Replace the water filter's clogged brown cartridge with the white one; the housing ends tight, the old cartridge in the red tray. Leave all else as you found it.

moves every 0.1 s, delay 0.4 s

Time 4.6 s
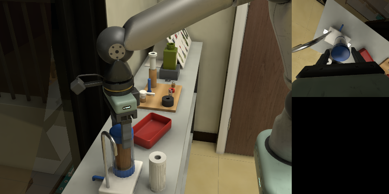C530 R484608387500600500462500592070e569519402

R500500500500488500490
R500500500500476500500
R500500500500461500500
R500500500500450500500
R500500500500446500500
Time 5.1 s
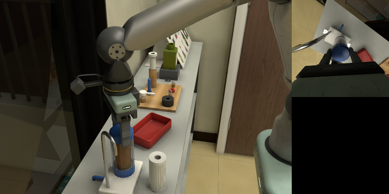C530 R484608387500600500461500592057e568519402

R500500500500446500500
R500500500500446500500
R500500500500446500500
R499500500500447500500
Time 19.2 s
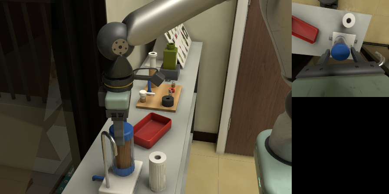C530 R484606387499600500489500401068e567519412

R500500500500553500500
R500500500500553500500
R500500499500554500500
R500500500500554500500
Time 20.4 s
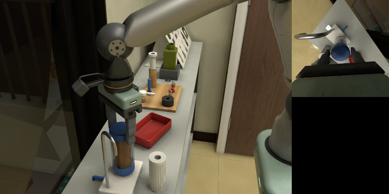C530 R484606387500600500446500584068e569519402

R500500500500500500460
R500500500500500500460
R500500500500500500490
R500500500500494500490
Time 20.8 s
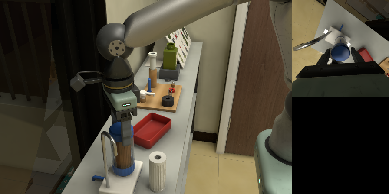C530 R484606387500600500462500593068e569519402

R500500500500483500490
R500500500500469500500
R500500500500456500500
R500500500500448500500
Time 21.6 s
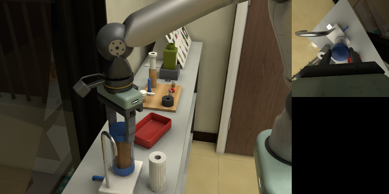C530 R484606387500600500426500567057e569519404

R500500500500446501500
R500500500500446501500
R500500500500446501500
R499500500500446501500
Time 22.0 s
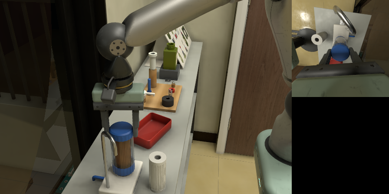C530 R484606387500600500400500492057e568519407

R499500500500446501500
R499500500500447501500
R500500500500447501500
R500500500500446501500
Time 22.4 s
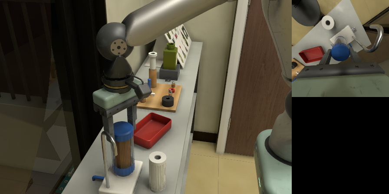C530 R485606387500600500438500421057e567519410

R499500500500446500500
R499500500500446500500
R500500500500446500500
R500500499500446500500e496502513
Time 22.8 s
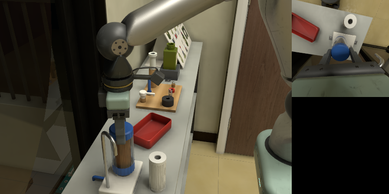C530 R485606387500600500515500401057e566519414

R500499499500446500500
R500499500500446500500
R500499499500446500500
R500499499500446500500
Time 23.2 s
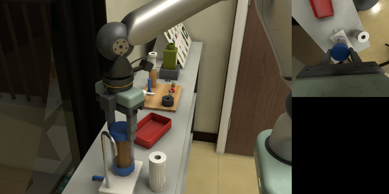C530 R484606387500600500582500443057e565520418

R500498499500446500500
R500498500500446500500
R500498500500447500500
R500497499500447500500
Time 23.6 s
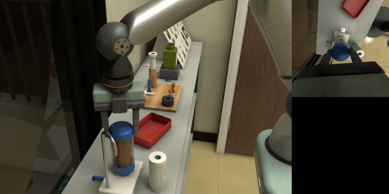C530 R484606387500600500598500522057e563521423

R500497499500446500500
R500497500500446500500
R500497500500446500500
R500496500500458500500
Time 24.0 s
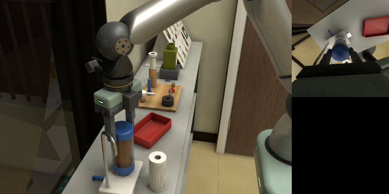C530 R484606387500600500551500586057e561523428

R500497500500480500500
hold
hold
hold
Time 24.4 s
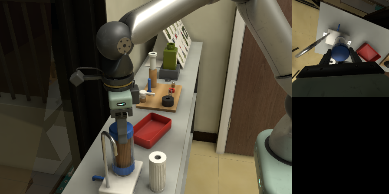C530 R484605387500600500472500596057e559526434

R500487500500511500500
R500473500500523500500
R501460499500532500500
R500453500500539500500
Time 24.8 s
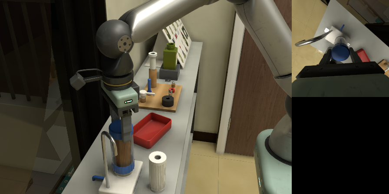C530 R484605387500600500455500590057e558526436

R500448500500543500500
R500449500500544500500
R499453503500544500500
R497459508500546500500
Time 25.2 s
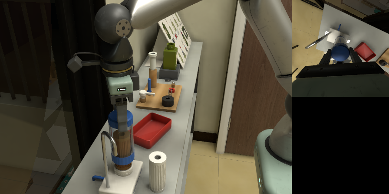C530 R484594387500600500484500599057e562523432

R491478520500548500500
R486500530500548499500
R483515538500546499500
R483523540500543500500
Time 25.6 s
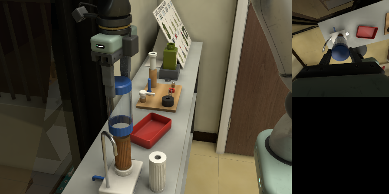C530 R484572387500600500549500587057e566519426

R484530537500538501500
R486536531500532500500
R491543519501520500500e492507510
R496548509501509500500e494506508
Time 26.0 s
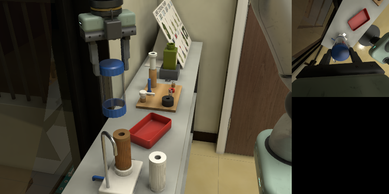C530 R479569399500600500594500534057e565520425

R499549502
R500547500
R500538500
R501526500
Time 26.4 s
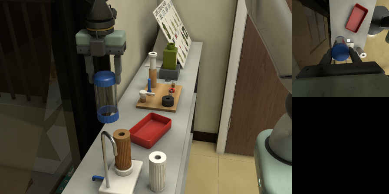C530 R473585412500600500599500487057e562523429

R500513500
hold
hold
hold
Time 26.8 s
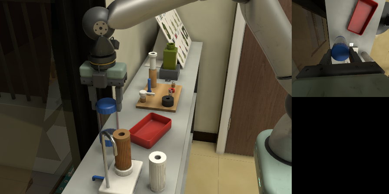C530 R473605413500600500599500485057e559525431

R500506499
R500512499
R500512500
R500509500
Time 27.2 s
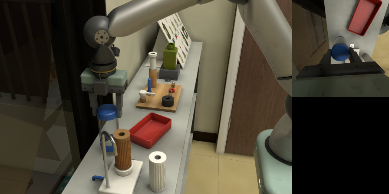C530 R473609413500600500599500485057e558526431

R500505500
hold
R500501500
hold
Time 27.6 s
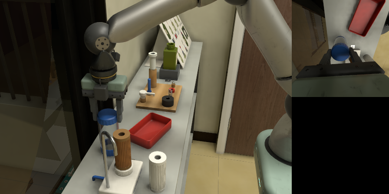C530 R473613413500600500599500485057e557526432

R500501500500500500517
hold
hold
hold
R500498500
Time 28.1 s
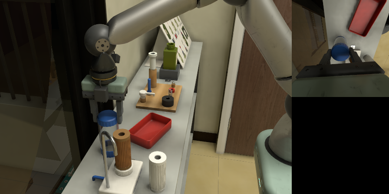C530 R473614413500600500599500485057e556527432

R500487500
R501474498499502501500
R505466492498511505500
R509465485497522509496
R514477477494530512500
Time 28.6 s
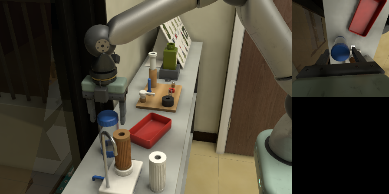C530 R473614413500600500599500485074e556527432

R516491474491534514500
R517496473489536515500
R517496473486536515496
R517497473484535514500
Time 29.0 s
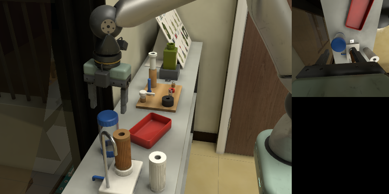C530 R475601409492600498595507468070e565521429

R515501473482533512500
R506517477484527510500
R496533483488519507500
R490538488494509503500
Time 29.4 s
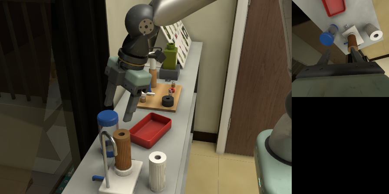C530 R482598397468594492562515423066e584512420

R489534494498502501500
R490526498
R493517499500500500500
R497508499
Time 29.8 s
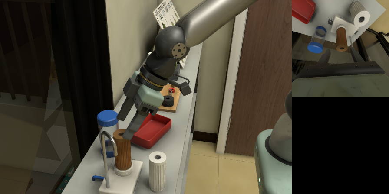C530 R485605387450586489524501403066e590510416

hold
R500500501
hold
hold
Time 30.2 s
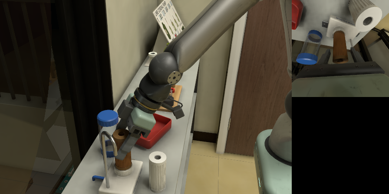C530 R481616386449585488522500403066e580513416

hold
R500500500500500500460
R500500500500500500460
R500500500500500500460
R500500500500500500490
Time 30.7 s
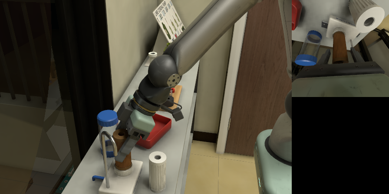C530 R480617386449585488522500403066e580513416

R500492500500500500490
R500479500500500500490
R500465500
R500453500
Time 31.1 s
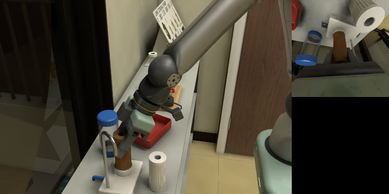C530 R480617386449585488522500403041e580513416

R501447500
R500445500
R503457509500502499500
R509476525500506499500
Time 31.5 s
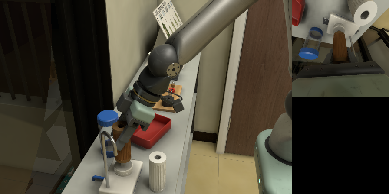C530 R480609386449585488522500403041e584512417

R513498538500509500500
R516517543500510500500
R516527544500510499500
R517529544500510499500
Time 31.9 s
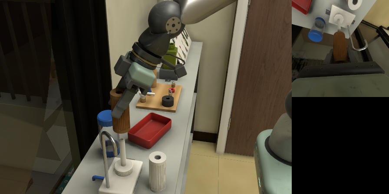C530 R481587387449585489521500402041e595509416

R517529544501510500500
R517529544501510500500
R516529544500510500500
R516529543500510501500
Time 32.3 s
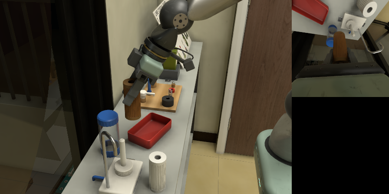C530 R487591405449586496507499400041e602508416

R514527535500508501500
R509525521500505500500
R504518510
R501508503
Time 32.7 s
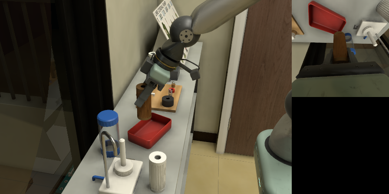C530 R494604425448586504492500400041e603508417

hold
hold
R500500500
R500501500
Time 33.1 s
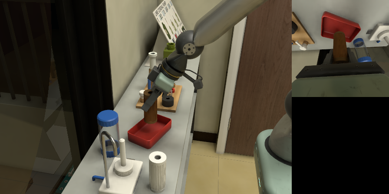C530 R498615435448585508484499401041e599509419

R500509500500501500500
R500518500
R499522501501500500500
R500520501
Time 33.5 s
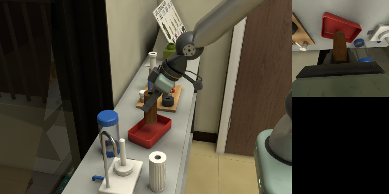C530 R499615435448585508484499401041e599509419

R500515500
R500510500
R500506500
hold
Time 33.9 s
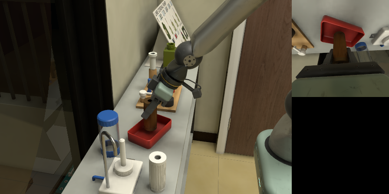C530 R498623435448585509483500401041e594510421

hold
R501501500500500500523
hold
hold
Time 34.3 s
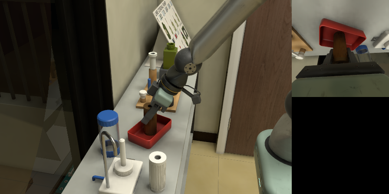C530 R498626435448585509483500401041e590510422

hold
R501498500
R505487500
R510474498
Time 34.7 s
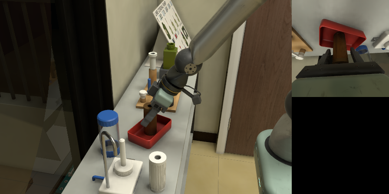C530 R498627435448585509483500401064e590510422

R515463494500499500500
R517459487500497499503
R515468471500493499500
R512482455500488498500
R510494447500486498500
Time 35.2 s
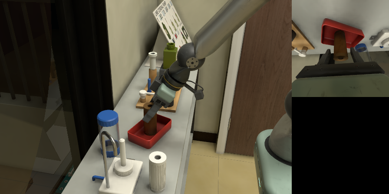C530 R501621435448585509483500401064e597509420

R508500445500485499505
R506502445500484499500
R506502445499484499503
R507502444499485500500
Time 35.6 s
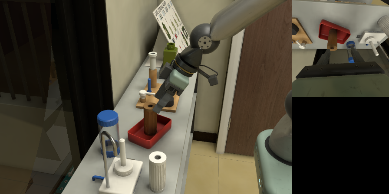C530 R507608423449586504494501400067e613508412

R506503447499486501500
R502506461500489500500
R498509476500493500500
R497507488
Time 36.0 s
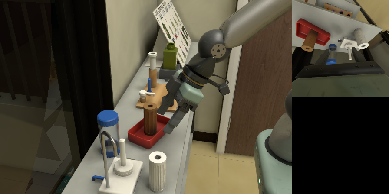C530 R511608399451587492517501401075e616508411

R499503496
hold
hold
hold
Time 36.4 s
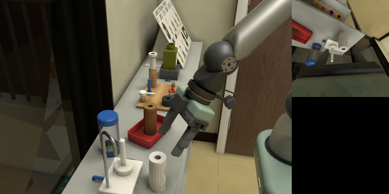C530 R512610382452586484533501405075e612508412

R493512496499500500500
R486524492499499500500
R482531492
R483530492
R487525493
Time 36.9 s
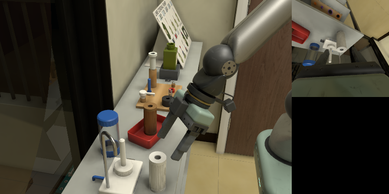C530 R512611381452586484533501406075e611508412

R491517495
R496508499
hold
hold
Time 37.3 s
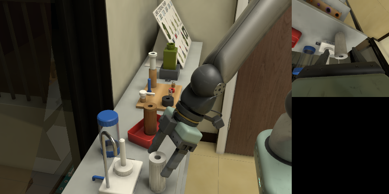C530 R505623377452586483534500406075e592510414

hold
R500500500500500500460
R500500500500500500460
R500500500500500500460
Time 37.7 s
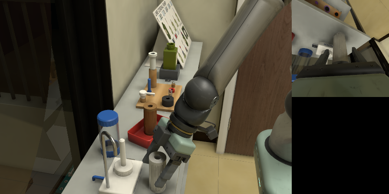C530 R503628376452586482534500406075e587511413

R500500500500500500490
R500498500500500500490
R500488500500500500490
R499476500
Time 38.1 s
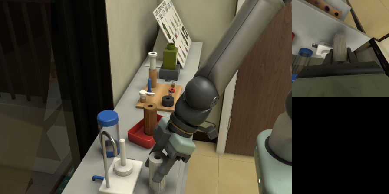C530 R503628376452586482534500406040e587511413

R500464501
R499457500
R497454501
R491455503500501500500
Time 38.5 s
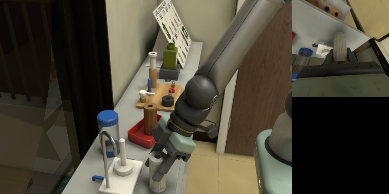C530 R503626376452586482534500406040e588511413

R479462509500503500500
R468471515500505500500
R461480518500506500500
R462485517500506500500
